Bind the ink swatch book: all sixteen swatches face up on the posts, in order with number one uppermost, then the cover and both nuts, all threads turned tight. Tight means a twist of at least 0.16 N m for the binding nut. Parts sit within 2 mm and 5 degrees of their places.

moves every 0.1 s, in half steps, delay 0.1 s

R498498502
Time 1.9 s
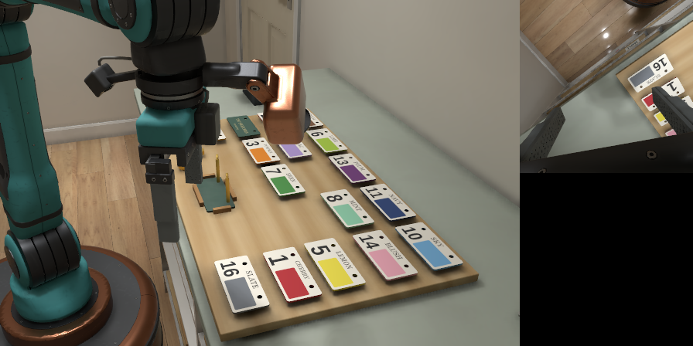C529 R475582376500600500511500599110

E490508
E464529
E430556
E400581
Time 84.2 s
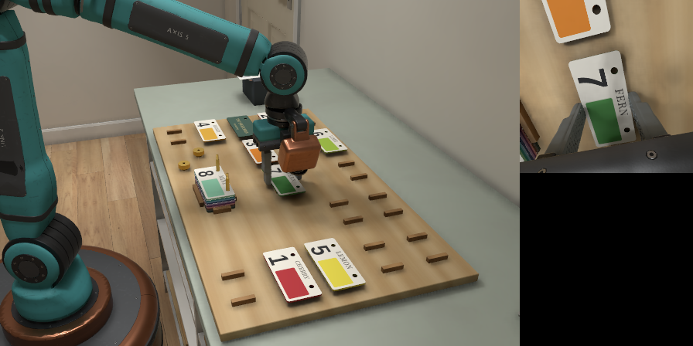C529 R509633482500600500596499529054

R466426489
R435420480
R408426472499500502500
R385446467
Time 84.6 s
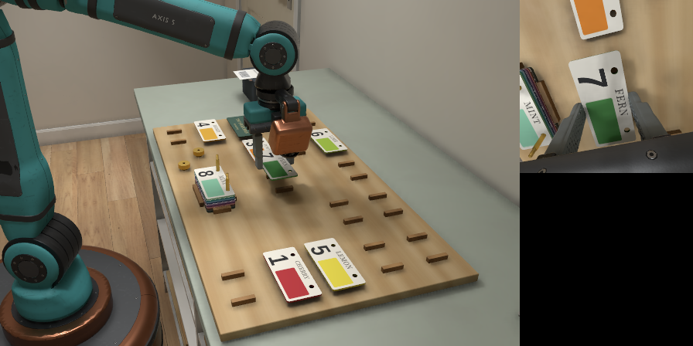C529 R501622479501600500596499529054

R375464464
R381480465
R394492470
R419500477
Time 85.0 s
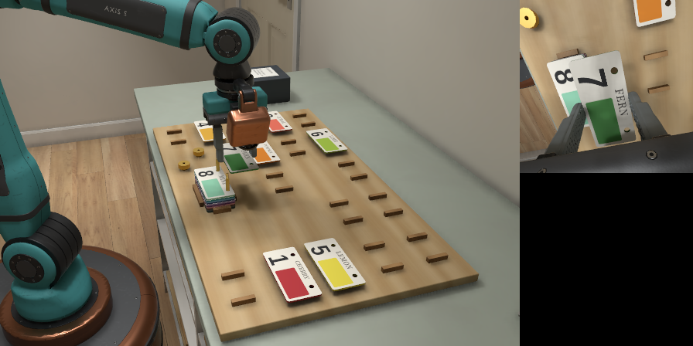C529 R482618474500600500596500529054

R442502484
hold
R485498495
R494498500
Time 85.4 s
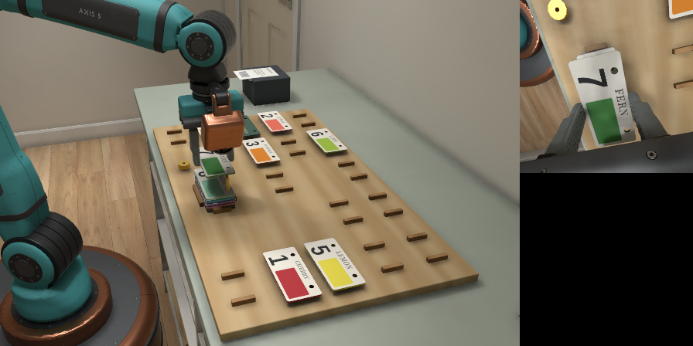C529 R475618472500600500596500529054

hold
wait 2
R498502499
R498508499
R498518499
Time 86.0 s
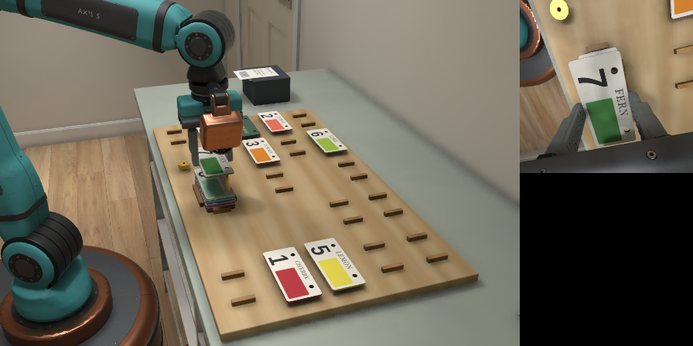C529 R474618472500600500596500530054

R498528499
R497538501
R499542502
R499540502
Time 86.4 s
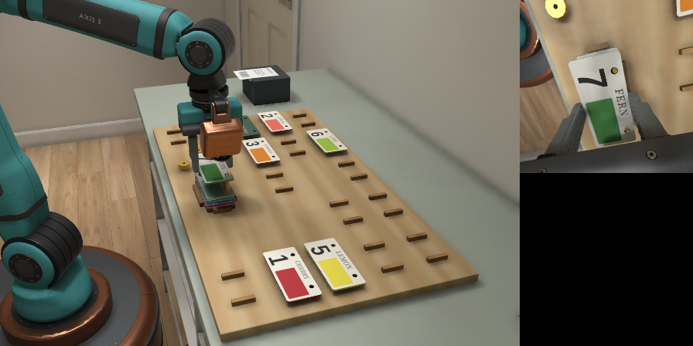C529 R474623471500600500596500530054

R498532499500500500510
R498520499500500500508
hold
hold
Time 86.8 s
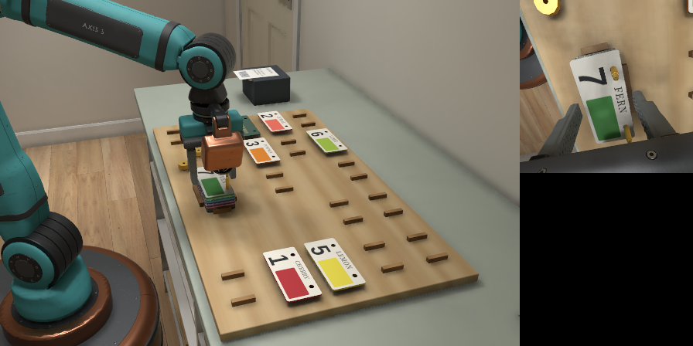C529 R474628471499600500596501530062

hold
hold
R498486499
R501472503
R512452514
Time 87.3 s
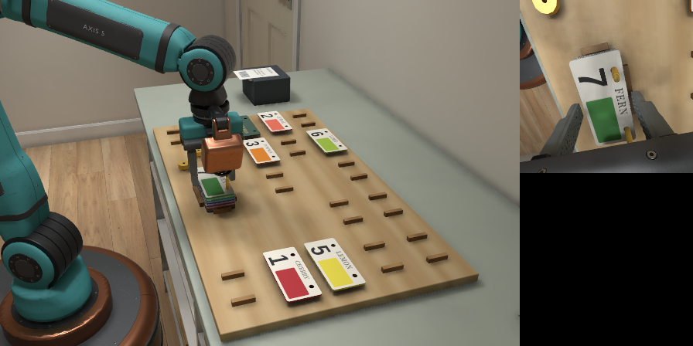C529 R474628471499600500596501530062

R530440530
R557446553
R579462570
R593480585
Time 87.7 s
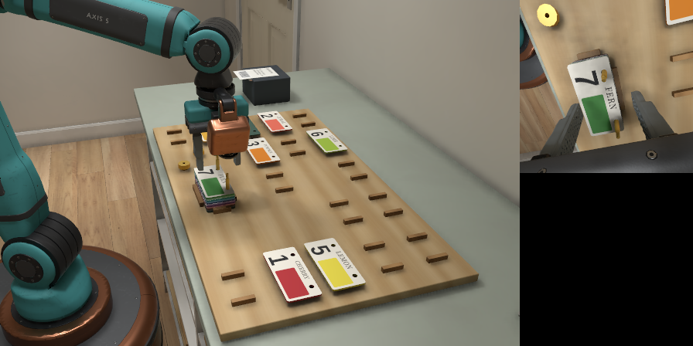C529 R478620475499600500596501529062

R600492591
R601502594
R601508594
R601512594503502499500
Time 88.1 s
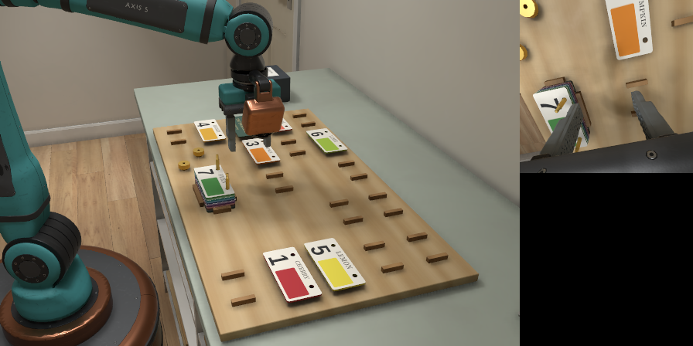C529 R496619491499600499596501530062

R601514594
R601518594
R601520593501500498500
R602524593
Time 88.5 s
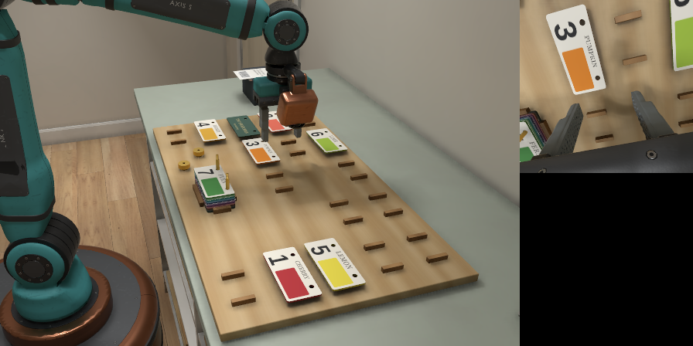C529 R513621506499600500596501529062

R598526590
R592526584
R580524574
R560520556
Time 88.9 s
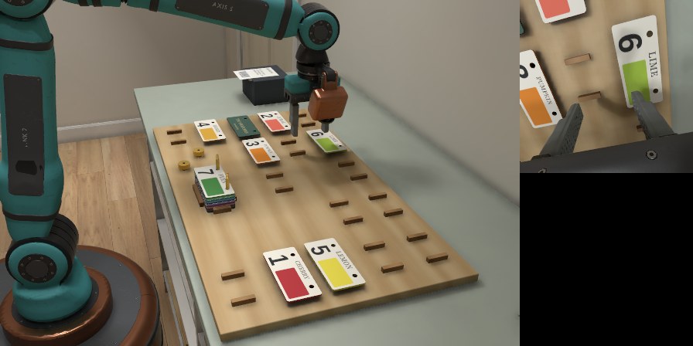C529 R529626520499600499596501529062

R539514537
R521506519
hold
R501498502
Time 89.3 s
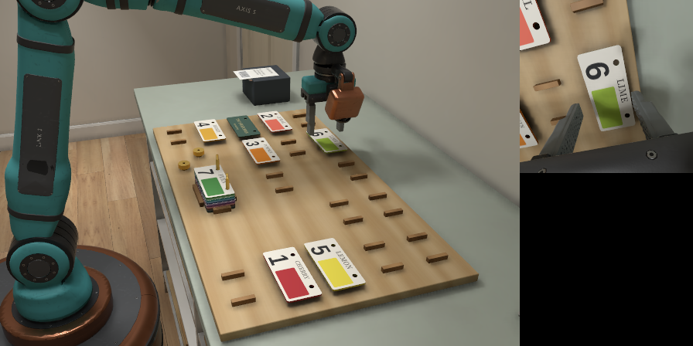C529 R535628527500600500596500529062

hold
hold
R498506499
R499516502
R499528502
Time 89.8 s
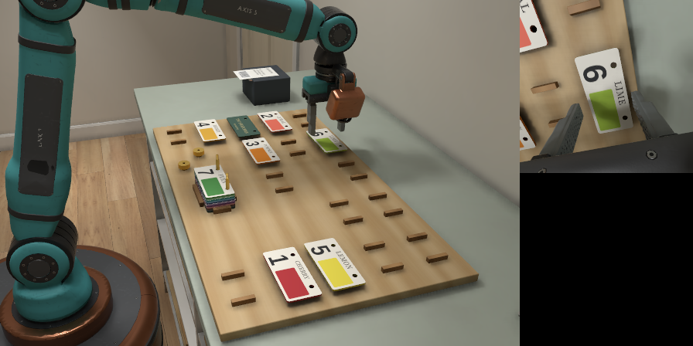C529 R536629527500600500596500529062

R501532502502498499500
R500528500
R498518499
hold
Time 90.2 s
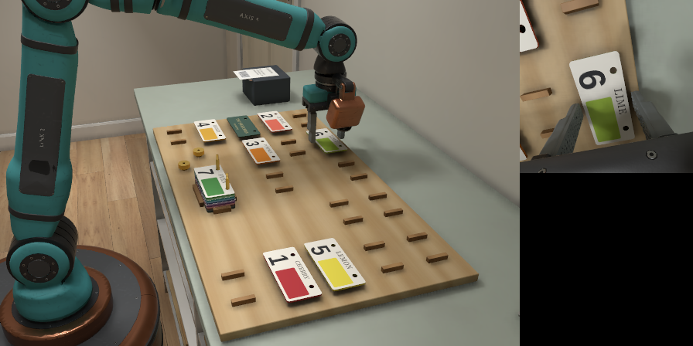C529 R536634527500600501595500530062

hold
hold
R499498497500500500482
hold
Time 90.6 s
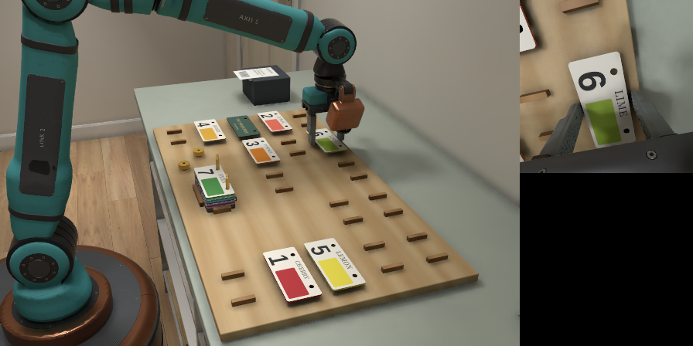C529 R536635527500600501595499530054

hold
hold
R498498499
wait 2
R498486499
R495470496
R484448485
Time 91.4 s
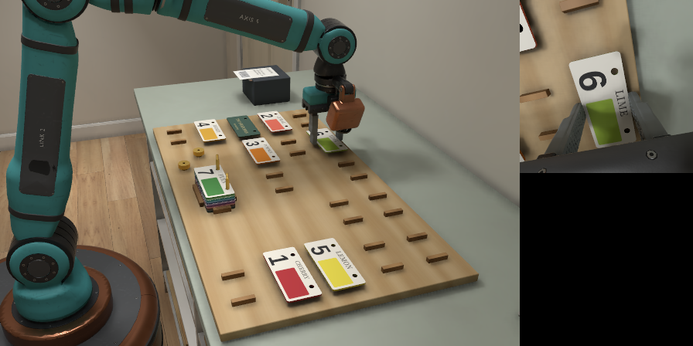C529 R536634527500600501595500530054

R466432468
R441428448
R421434430498500499500
R407448417
